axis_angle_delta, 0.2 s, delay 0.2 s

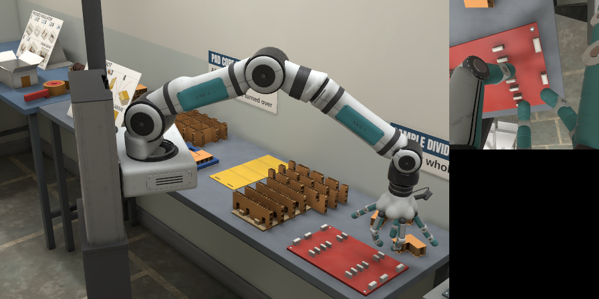R 636 -331 107, -3 7 -100, -71 -70 -3, 45, tips 0 -31 147, 107 -35 134, 18 24 147, -18 25 147, -112 -37 130. Base. Camera -148 -1513 976, 24 88 -41, 96 -27 0

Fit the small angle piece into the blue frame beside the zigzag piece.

position: 1.7 1.8 -0.8; rotation: -0.09 -0.08 0.99 7.3; gripper: 4.5; thumb: 0.0 0.0 0.0; index: 0.3 -0.1 -0.2; middle: 0.0 0.0 0.0; ring: 0.0 0.0 0.0; little: 0.0 0.0 0.0
base: 0.0 0.0 0.0
